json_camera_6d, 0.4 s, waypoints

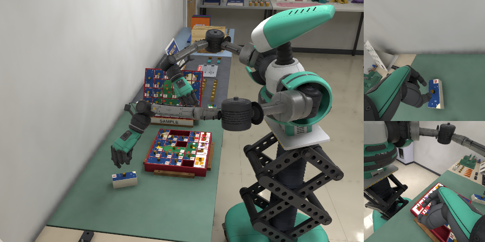R 64 -74 1565, 46 74 50, 22 44 -87, 10, tips 15 29 124, 15 64 126, 6 44 74, -9 41 66, -21 39 59. L -215 155 1291, 0 88 47, 76 -30 57, 10, tips 15 -29 125, 15 -65 125, 7 -44 74, -10 -40 66, -21 -39 59. Base. Camera 826, 0 -89 -46
{"right": {"position": [0.064, -0.074, 1.565], "rotation": [0.859, -0.510, -0.041, 0.223, 0.445, -0.867], "gripper": 0.010, "thumb": [0.015, 0.029, 0.124], "index": [0.015, 0.064, 0.126], "middle": [0.006, 0.044, 0.074], "ring": [-0.009, 0.041, 0.066], "little": [-0.021, 0.039, 0.059]}, "left": {"position": [-0.215, 0.155, 1.291], "rotation": [-0.646, -0.357, 0.675, 0.764, -0.303, 0.570], "gripper": 0.010, "thumb": [0.015, -0.029, 0.125], "index": [0.015, -0.065, 0.125], "middle": [0.007, -0.044, 0.074], "ring": [-0.010, -0.040, 0.066], "little": [-0.021, -0.039, 0.059]}, "base": [0.000, 0.000, 0.000]}

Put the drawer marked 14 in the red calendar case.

{"right": {"position": [0.064, -0.074, 1.565], "rotation": [0.859, -0.510, -0.041, 0.222, 0.445, -0.868], "gripper": 0.010, "thumb": [0.015, 0.029, 0.124], "index": [0.015, 0.064, 0.126], "middle": [0.006, 0.044, 0.074], "ring": [-0.009, 0.041, 0.066], "little": [-0.021, 0.039, 0.059]}, "left": {"position": [-0.216, 0.194, 1.307], "rotation": [-0.645, -0.356, 0.676, 0.764, -0.300, 0.571], "gripper": 0.010, "thumb": [0.015, -0.029, 0.125], "index": [0.015, -0.065, 0.125], "middle": [0.007, -0.044, 0.074], "ring": [-0.010, -0.040, 0.066], "little": [-0.021, -0.039, 0.059]}, "base": [0.000, 0.000, 0.000]}
